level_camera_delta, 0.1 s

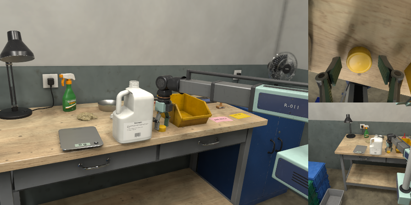R 68 457 1169, 0 100 0, 64 0 77, 68. Base. Camera 481, 2 27 96, 100 -6 0

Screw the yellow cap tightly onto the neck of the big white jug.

R500508500500500500500 B500500500
